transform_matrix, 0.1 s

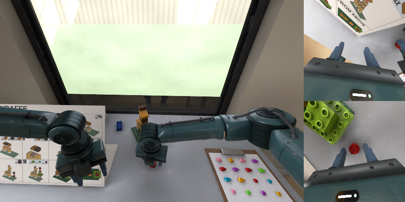R 432 13 766, 21 -4 -98, -18 -98 0, 51. L 321 200 848, 0 -1 -100, 46 -89 1, 60. Base. Camera 119 4 1253, 85 4 -52, 4 -100 0
right matrix: 0.960 -0.182 0.214 0.432 -0.178 -0.983 -0.040 0.013 0.218 0.000 -0.976 0.766; gripper: 0.051
left matrix: 0.889 0.458 0.003 0.321 0.458 -0.889 -0.007 0.200 0.000 0.008 -1.000 0.848; gripper: 0.060
base: 0.000 0.000 0.000

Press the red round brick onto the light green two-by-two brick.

right matrix: 0.959 -0.185 0.214 0.432 -0.181 -0.983 -0.040 0.013 0.218 -0.001 -0.976 0.760
